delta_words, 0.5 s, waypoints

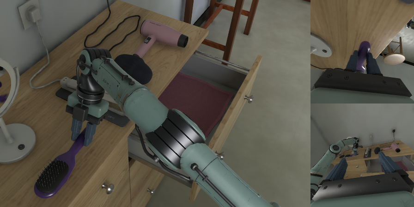R 438 456 521, -95 7 31, 31 9 95, 94. L -176 722 538, -22 92 -32, 92 8 -39, 28. Camera 779, 2 73 68, 100 -3 0

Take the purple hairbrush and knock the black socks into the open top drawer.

R right 0 L right 44 up 45 away 3 tipnear 10 cw 44 tipleft 1 close 28
